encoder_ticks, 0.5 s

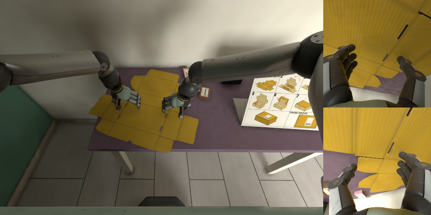R joints 98 22 -124 94 -44 -6 69, 603 -69 45, 27 18 -95, -5 98 17, 99, tips 0 -59 145, 23 58 147, 0 58 147, -23 58 147. L joints 92 33 -113 84 -56 1 50, 630 182 45, 17 -14 -98, 4 99 -13, 99, tips 0 59 145, 23 -58 147, 0 -58 146, -23 -58 147. Torso joints 720. Base. Head 0 52. Camera 131 1 659, 61 0 -79, 0 -100 0
3161,2296,642,3112,1547,1974,2836,99,0,-59,145,23,58,147,0,58,147,-23,58,147,3096,2422,757,2999,1415,2062,2620,99,0,59,145,23,-58,147,0,-58,146,-23,-58,147,720,0,0,2048,2048,2640

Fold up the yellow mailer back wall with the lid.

3132,2323,655,3113,1568,1953,2801,100,0,-60,145,23,57,147,0,57,147,-23,57,147,3058,2378,746,2740,1518,2177,2456,99,0,60,145,23,-58,146,0,-58,146,-23,-58,146,720,0,0,2048,2048,2640
